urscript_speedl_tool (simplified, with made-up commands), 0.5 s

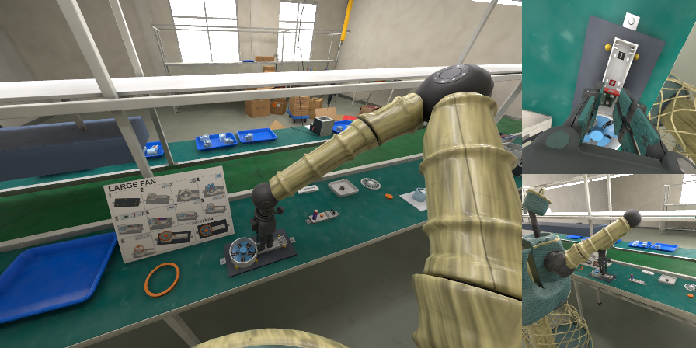R 12 600 398, 0 100 0, 31 0 -95, 26. Head -10 36. Camera 658, 0 58 81, 100 0 0

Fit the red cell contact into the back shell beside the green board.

speedl(in_tool([-0.006, 0.001, 0.014, 0.00, 0.00, 0.00]), a=5)
rq_move(207)
set_head([0.00, 0.00])
